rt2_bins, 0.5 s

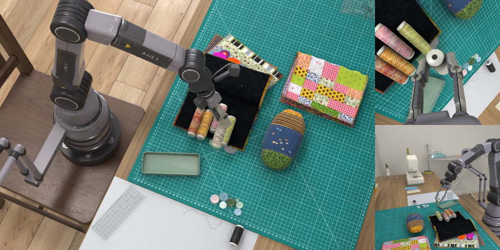R 416 38 126, 45 -9 -89, 81 -38 45, 24. Camera 586 -585 1550, -16 37 -92, 92 39 0

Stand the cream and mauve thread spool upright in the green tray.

0 105 82 131 196 110 109 213
